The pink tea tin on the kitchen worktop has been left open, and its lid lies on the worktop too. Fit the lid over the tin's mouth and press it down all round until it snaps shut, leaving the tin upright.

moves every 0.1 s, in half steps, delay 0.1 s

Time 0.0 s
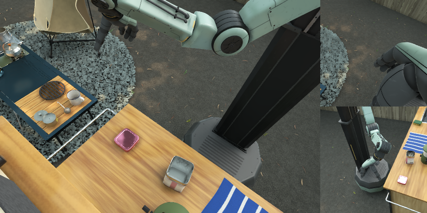C555 R466613399465594505554515583115t519487648i527625649m505626650r484626645e555582371

hold
Rm500498500
Ri497500500m500477498r500488501
Ri495500500m501448482r500451492
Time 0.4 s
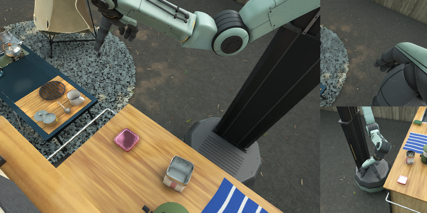C555 R466613399465594505554515583115t519487648i527625649m505620650r484624646e555582371

Ri493500499m502435455r502430465
Rm502452449r503439438
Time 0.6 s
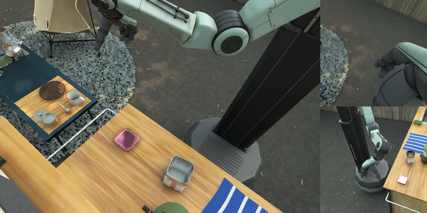C555 R466613399465594505554515583092t519487648i522624649m506573631r483577636e555582371

Rm502479463r504471444
Rm501495485
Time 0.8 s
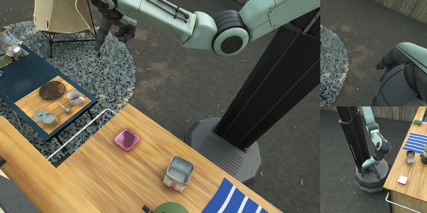C555 R466613399465594505554515583080t520487647i520621650m508553596r487548585e555582371

Rm501498492
Ri500501500m500500495
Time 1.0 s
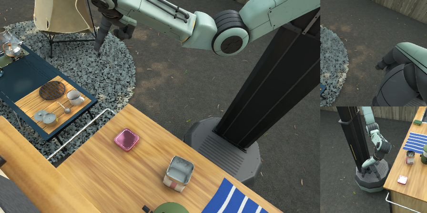C555 R466613399465594505554515583080t520487647i520621650m508552592r487548581e555581371

R505504485500494500500t500503501i500497500m500500496r500500499
R515510465501488502500t500507501i500496500
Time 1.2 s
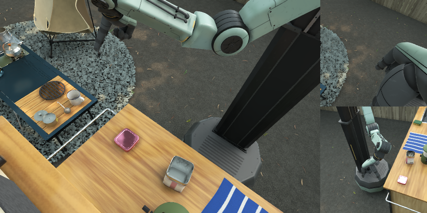C555 R466613398465594505552515584080t520487648i520620650m508552590r487548580e555582371

R523518447503478503500t500510501i500495500
R526520437503470503500t500503501i500499500
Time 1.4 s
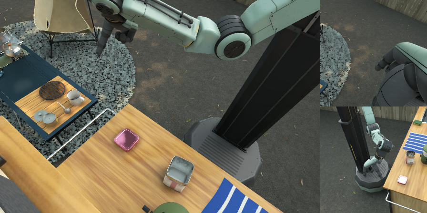C555 R469616390464593502543515589069t520495649i520616650m508552590r487548580e560587368

R526522437503468503500t500510502i500489502m500500498r500500498
R523524442504466505500t500501500i500498500m500500499r499500500
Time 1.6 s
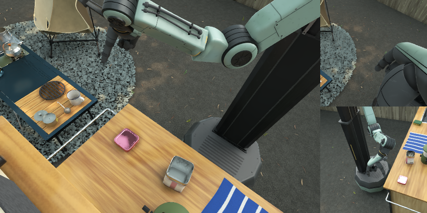C555 R472618383462593498531514594064t520498650i520611651m508552589r487548579e566591366

R521526447503466503500
R519524453503466503500t500498499m500500501r500500501
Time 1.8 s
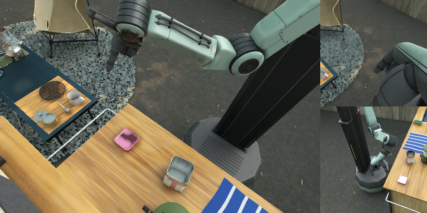C555 R473620379462592496521513597065t520498650i520612650m508552589r486548579e572596364

R517526455503466503500t500502500i500497500
R518528457501466504500t500513501i500485501m500500497r500501497
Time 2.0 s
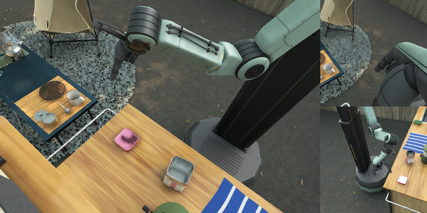C555 R475623374462592492508512599065t520498649i520613650m508552589r487548580e577599363

R516528458502466506500t500500499i500501500m500500501r500500501
R515530460504464505500t500498499m500500501r500500501
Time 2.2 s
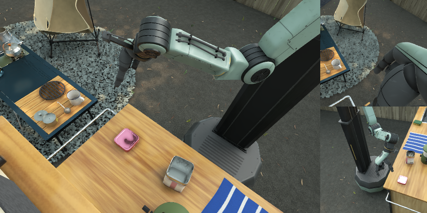C555 R477627367461591487491510599058t520503649i520608651m508552589r486549579e583602363

R514532463503464503500
R515532465501466504500
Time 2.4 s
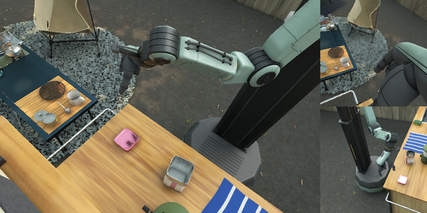C555 R479629364462591484481509598064t520500649i520613650m508552590r486548580e588605364

R515534465502466506500t500499500
R515538465502466506500
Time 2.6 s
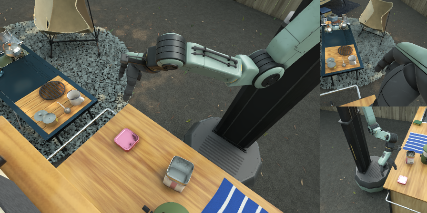C555 R480634359463591479465507593065t520499649i520613650m508552590r487549580e594607365

R513540465503466503500
R512542468503466503500
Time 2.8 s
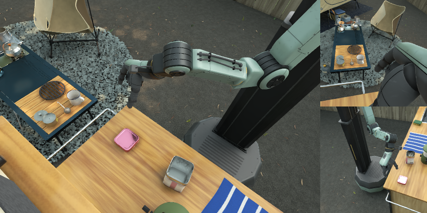C555 R482639355465591476453506588065t520498649i520614650m508552590r487549580e598609366

R512546468502466506500
R512550468502466506500
